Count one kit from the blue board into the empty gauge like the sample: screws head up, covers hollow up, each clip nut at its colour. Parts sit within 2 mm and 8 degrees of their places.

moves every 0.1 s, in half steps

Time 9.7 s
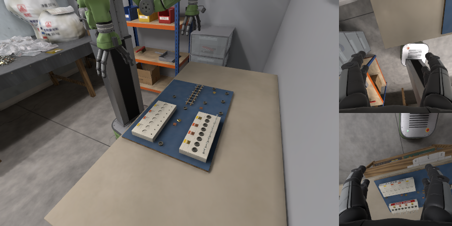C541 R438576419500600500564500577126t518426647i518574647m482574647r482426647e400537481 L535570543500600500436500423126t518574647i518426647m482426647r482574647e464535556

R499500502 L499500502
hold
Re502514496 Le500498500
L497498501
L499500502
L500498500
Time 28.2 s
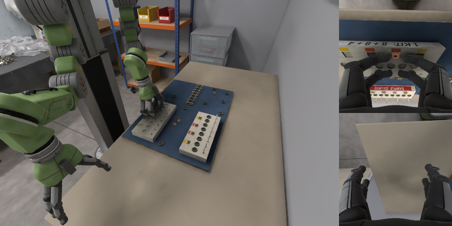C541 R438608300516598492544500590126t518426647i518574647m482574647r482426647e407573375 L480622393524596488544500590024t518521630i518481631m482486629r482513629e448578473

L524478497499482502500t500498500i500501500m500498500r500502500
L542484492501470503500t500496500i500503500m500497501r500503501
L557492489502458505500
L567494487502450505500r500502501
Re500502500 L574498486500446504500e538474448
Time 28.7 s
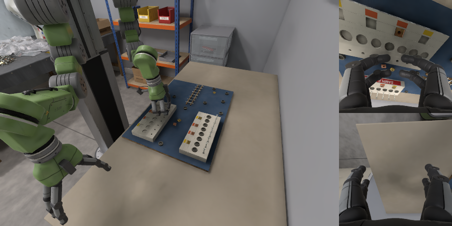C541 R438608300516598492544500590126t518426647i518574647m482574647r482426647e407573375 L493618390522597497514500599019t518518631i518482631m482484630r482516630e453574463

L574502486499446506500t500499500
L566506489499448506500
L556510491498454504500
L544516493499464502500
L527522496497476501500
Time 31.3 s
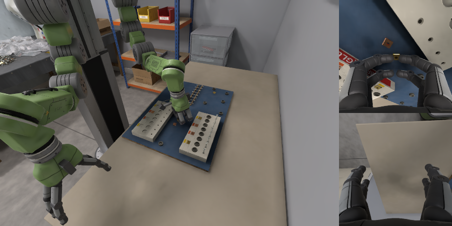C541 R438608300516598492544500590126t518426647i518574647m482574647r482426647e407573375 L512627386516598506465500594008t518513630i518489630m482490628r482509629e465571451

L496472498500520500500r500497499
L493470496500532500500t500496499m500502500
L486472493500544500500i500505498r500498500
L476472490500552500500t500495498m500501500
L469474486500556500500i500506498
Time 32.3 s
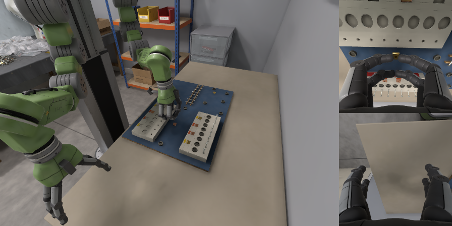C541 R438608300516598492544500590126t518426647i518574647m482574647r482426647e407573375 L498616379516598492549500587008t518512631i518488631m482492628r482506628e459570454

L455496486499558502500
L455496486499556502500
L455498486500556500500
L454498485498558499500
L454500488500558500500
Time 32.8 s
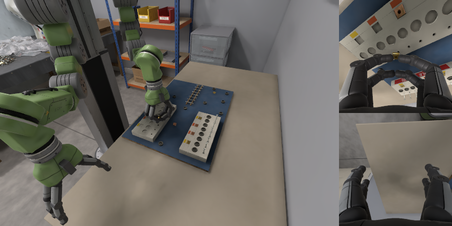C541 R438608300516598492544500590126t518426647i518574647m482574647r482426647e407573375 L487616375510598486584500555008t518512631i518488631m482492628r482506628e456570455

L454500490500558500500
L454498490499558502500
L453498492499556502500
L453500492500556500500
L453504492500558500500
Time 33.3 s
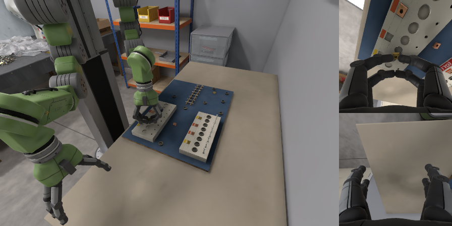C541 R438608300516598492544500590126t518426647i518574647m482574647r482426647e407573375 L473616371500599483600500498008t518512631i518488631m482492628r482506628e453569455

L456504493497554501500
L462506494497548501500
L470510498500538500500
L478514500500528500500
L487512500500516500500
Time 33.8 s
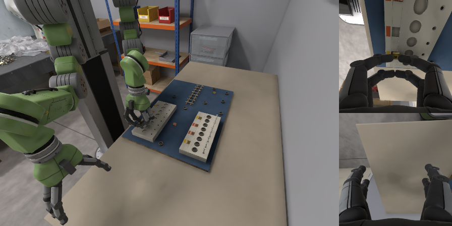C541 R438608300516598492544500590126t518426647i518574647m482574647r482426647e407573375 L464619369493598484591500459008t518512631i518488631m482492628r482506628e452568454

L495506502
Lt500497498i500507496
hold
hold
L499502502494500504500
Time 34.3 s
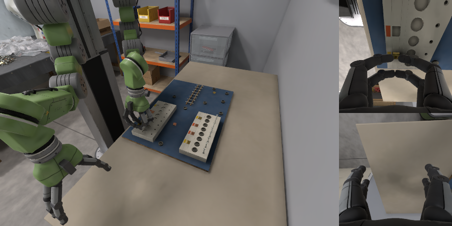C541 R438608300516598492544500590126t518426647i518574647m482574647r482426647e407573375 L463620369492598484590500456008t518512631i518489631m482492628r482506628e452569454

L497504501488498505500
L496502503488498505500
L496500503489498503500
L497502501
hold
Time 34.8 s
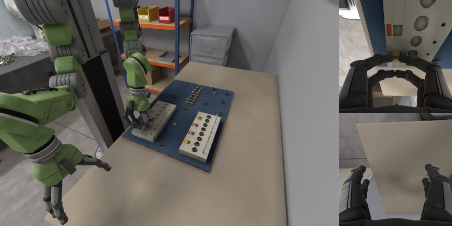C541 R438608300516598492544500590126t518426647i518574647m482574647r482426647e407573375 L463621368489596476591500458008t518512631i518489631m482492628r482506628e451572458

L500500500
L503500499
L501500498
L498500499
hold
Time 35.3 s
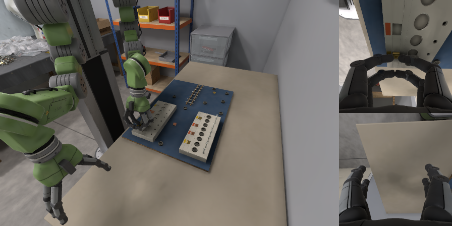C541 R438608300516598492544500590126t518426647i518574647m482574647r482426647e407573375 L463621368489596476591500458008t518512631i518489631m482492628r482506628e452572457

L497500501
hold
L499500502
hold
hold
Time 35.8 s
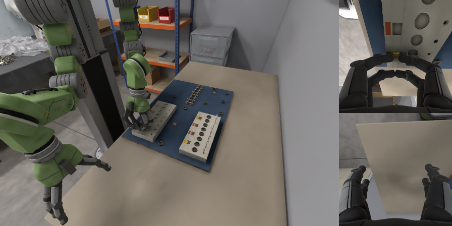C541 R438608300516598492544500590126t518426647i518574647m482574647r482426647e407573375 L463621368489596476591500458008t518512631i518489631m482492628r482506628e451572457

Lt500498499i500503498
Lt500499500i500501500m500501500r500499500
Lt500501500i500499500m500499500r500501500
Lt500502500i500498500m500498500r500502500
Lt500503500i500497500m500497500r500503500
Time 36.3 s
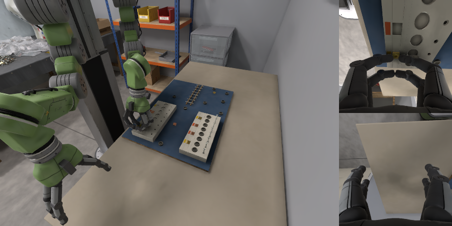C541 R438608300516598492544500590126t518426647i518574647m482574647r482426647e407573375 L463621367489596476591500458010t518514631i518488631m482491628r482508629e451572457

Lt500503500i500496500m500495501r500507501
Lm500495502
Lm500495502r500506502
Lr500503501
hold
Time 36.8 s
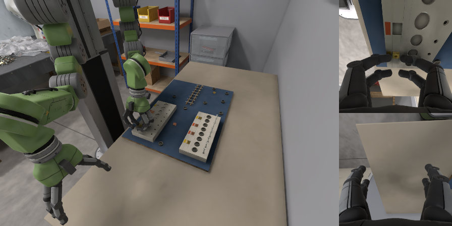C541 R438608300516598492544500590126t518426647i518574647m482574647r482426647e407573375 L463621368489596476591500458016t518516631i518484631m482485630r482515630e451572457

L503494504500498500500
L507484504500490500500r500501500
L516480504500478500500
L529484506502466501500
L539490507503454499500
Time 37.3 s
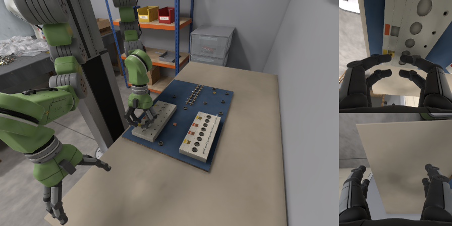C541 R438608300516598492544500590126t518426647i518574647m482574647r482426647e407573375 L468618368494597475597500476016t518516631i518484631m482485630r482516630e452571457

L546494508503446499500
L549498509503442499500
L551498510503440499500
L553498511503440499500
L552498513504440502500
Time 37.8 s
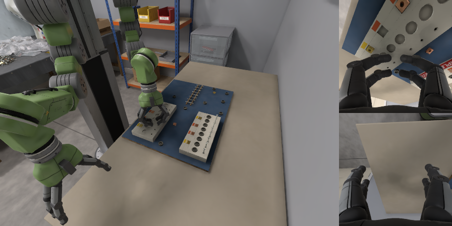C541 R438608300516598492544500590126t518426647i518574647m482574647r482426647e407573375 L480618370506597477597500525016t518516631i518484631m482485630r482516630e454572457

L550498512504442502500
L550500512502442501500
L551500515502440501500
L550500517502440501500
L547502517504440502500
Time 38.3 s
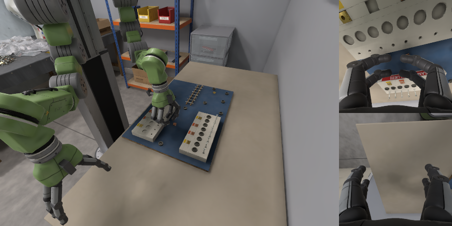C541 R438608300516598492544500590126t518426647i518574647m482574647r482426647e407573375 L496618374515598487564501576016t518516631i518484631m482485630r482516630e458571454

L545506516504442502500
L544508516501444503500
L537514515501450503500
L528516512500460500500
L516518508500470500500
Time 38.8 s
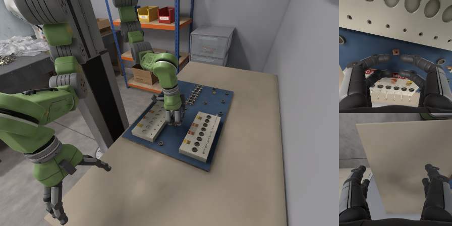C541 R438608300516598492544500590126t518426647i518574647m482574647r482426647e407573375 L506622377517598496524500597016t518516631i518484631m482485630r482516630e463571450

L508516506500482500500
hold
hold
hold
L498508504500498500500t500503499i500497499m500496500r500503500
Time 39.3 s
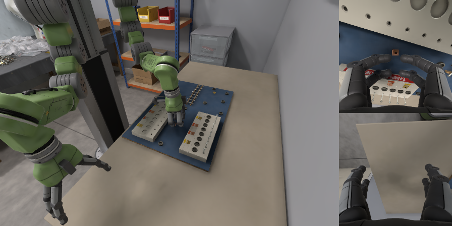C541 R438608300516598492544500590126t518426647i518574647m482574647r482426647e407573375 L507624378517598497519500598016t518516631i518484631m482485630r482516630e463571449

L499516502500494500500t500503499
L499518502t500502500
L499514502
L498508504r500501500
hold
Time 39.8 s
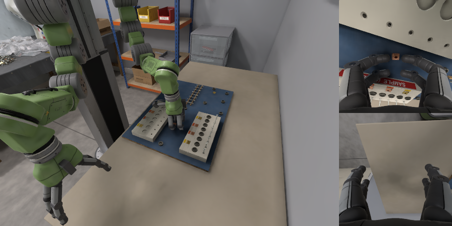C541 R438608300516598492544500590126t518426647i518574647m482574647r482426647e407573375 L506628378517598497516500599021t518519631i518481630m482481630r482519630e463573449

hold
Lt500494500i500505500m500505500r500495500
Lt500495500
Lt500495500m500505500
Lt500497500i500505500m500505500r500495500
Lm500504500r500496500
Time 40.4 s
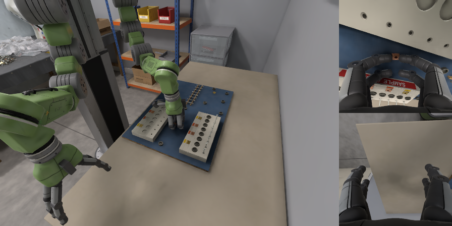C541 R438608300516598492544500590126t518426647i518574647m482574647r482426647e407573375 L506628378517598497516500599011t518513631i518486630m482486631r482514630e463573450

Lt500502500i500501500m500501500r500499500
Lt500500498i500503498m500503498r500498498
Lt500499498i500504497r500497498
L499494502500504500500t500496499i500506498m500505498r500495498
L500484500500510500500t500496499i500505498
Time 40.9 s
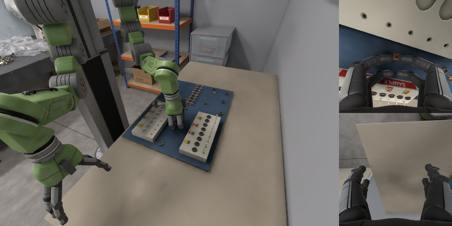C541 R438608300516598492544500590126t518426647i518574647m482574647r482426647e407573375 L506627378517598497517500598010t518514630i518488630m482491629r482509629e463572450

L498478499498522499500
L496478498498536499500t500496498i500506498
L492480498500546500500
L488478496500554500500
L486480497500558500500
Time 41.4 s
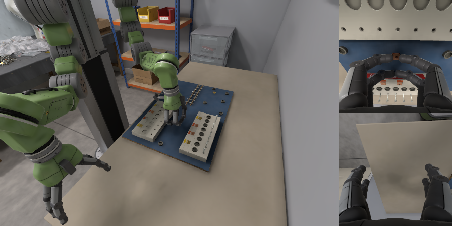C541 R438608300516598492544500590126t518426647i518574647m482574647r482426647e407573375 L505622376515598491550500586010t518513631i518488631m482493628r482507628e463572451

L483480498500560500500
L478484500500560500500
L476484499500560500500
L473486500500560500500
L472488502500562500500
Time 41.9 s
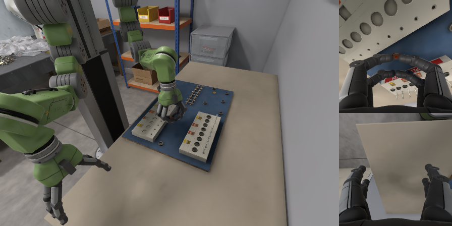C541 R438608300516598492544500590126t518426647i518574647m482574647r482426647e407573375 L499618375508598484589500546010t518513631i518488631m482493628r482507628e461570454

L471492503500560500500
L470492502500560500500
L469496504500560500500
L468496506500560500500
L469496509500560500500
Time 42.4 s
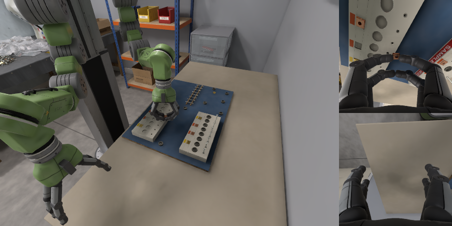C541 R438608300516598492544500590126t518426647i518574647m482574647r482426647e407573375 L492616375500598482600500497010t518513631i518488631m482493628r482507628e460569456

Re501502498 L470496507500560500500e496484503
L470496507500560500500
L470500510500560500500
L469500511500560500500
L472498510500560500500
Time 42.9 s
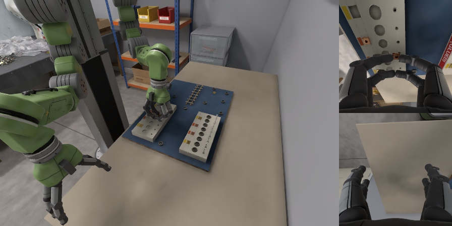C541 R438608300516598492544500590126t518426647i518574647m482574647r482426647e407573374 L482616377490598486580500439010t518513631i518488631m482493628r482507628e458566456

L471500512500560500500
L471498512500560500500
L473500513500560500500
L473500513500562500500
L475500514500560500500
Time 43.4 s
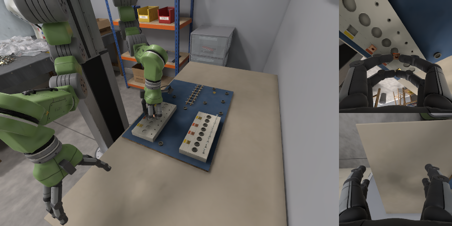C541 R438608300516598492544500590126t518426647i518574647m482574647r482426647e407573375 L475616380484599494534500406010t518513631i518488631m482493628r482507628e457563456

L477500515500560500500
L478502513500560500500
L478504513500560500500
L480504512500556500500
L483506511500552500500
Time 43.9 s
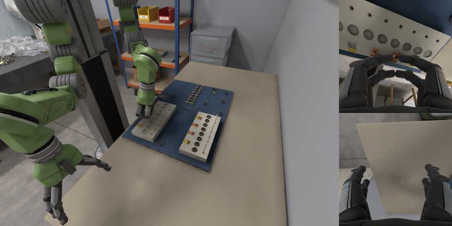C541 R438608300516598492544500590126t518426647i518574647m482574647r482426647e407573375 L469617384483599503480500402010t518513631i518488631m482493628r482507628e455560455

L487508512500542500500
L491512509500530500500
L493510505500518500500i500506496
hold
L499500502
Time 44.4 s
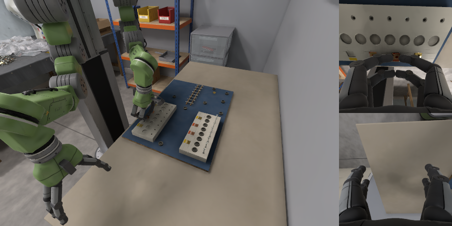C541 R438608300516598492544500590126t518426647i518574647m482574647r482426647e407573375 L467620385485598508456500410010t518513631i518488631m482493628r482507628e454559455

hold
hold
L499506506500498500500
L498512508500496500500
L497510505
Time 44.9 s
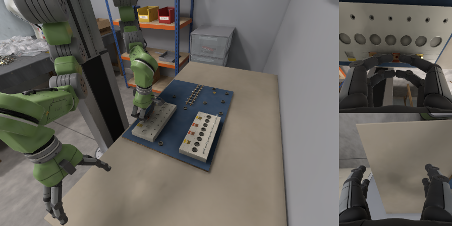C541 R438608300516598492544500590126t518426647i518574647m482574647r482426647e407573375 L467621386484598508457500409010t518513631i518488631m482493628r482507628e454560455

L496504503
L495502502
L495502504
L497500505
Le500494504
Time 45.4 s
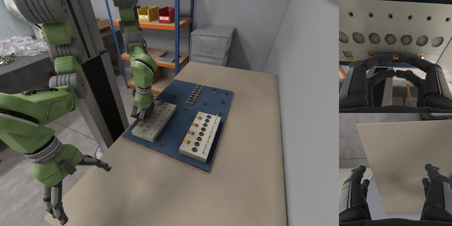C541 R438608300516598492544500590126t518426647i518574647m482574647r482426647e408573375 L466622386485599507458500409010t518513631i518487631m482493628r482507628e454561455

L498502504
hold
hold
L499500502
hold
L498500504
hold
L496500503
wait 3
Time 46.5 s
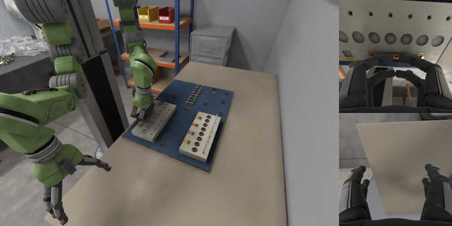C541 R438608300516598492544500590126t518426647i518574647m482574647r482426647e407573375 L466622386485599507458500409010t518513631i518487631m482493628r482507628e454560456

Lt500498500i500503499
Lt500499500i500501500
Lt500501500i500499500m500499500r500501500
Lt500502500i500498500m500498500r500502500
Lt500503500i500497500m500497500r500503500
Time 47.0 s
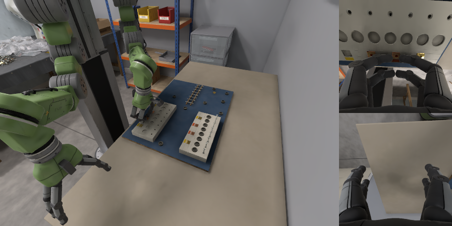C541 R438608300516598492544500590126t518426647i518574647m482574647r482426647e407573375 L465622386484598508458500409012t518514631i518486631m482492628r482508628e454560456

Lt500504500i500496500m500493501r500507501
Lm500493502
Lt500501500r500506502
Lm500496501
hold
